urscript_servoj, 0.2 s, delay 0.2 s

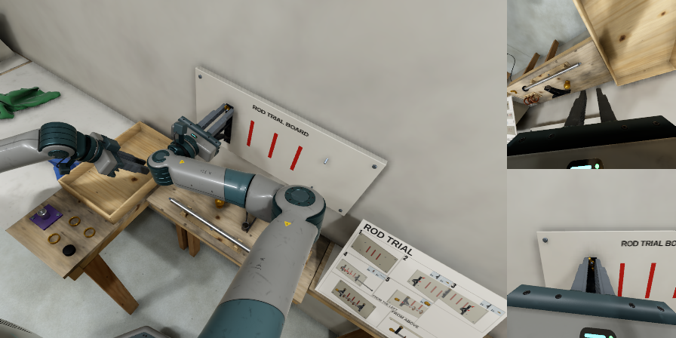R joints 77 10 -102 98 -14 -99 -69, 769 11 380, 99 -14 1, -14 -98 -15, 15. L joints 30 48 -40 126 44 -72 27, 587 197 202, 53 -36 -77, 50 86 -6, 25. Torso joints 909. Base. Camera 180 -244 951, 60 14 -79, 39 -91 14
servoj([1.3404, 0.1731, -1.7829, 1.7126, -0.2403, -1.7346, -1.2033]) # right
rq_move(224) # right
servoj([0.5154, 0.8315, -0.6979, 2.2058, 0.7668, -1.2485, 0.4778]) # left
rq_move(206) # left
set_torso([0.909])
set_base([0.000, 0.000, 0.0000])

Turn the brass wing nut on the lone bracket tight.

servoj([1.3745, 0.1670, -1.8236, 1.7138, -0.1990, -1.7426, -1.3190]) # right
rq_move(240) # right
servoj([0.5443, 0.8211, -0.7317, 2.2251, 0.7315, -1.3612, 0.5091]) # left
set_base([0.000, 0.000, 0.0001])
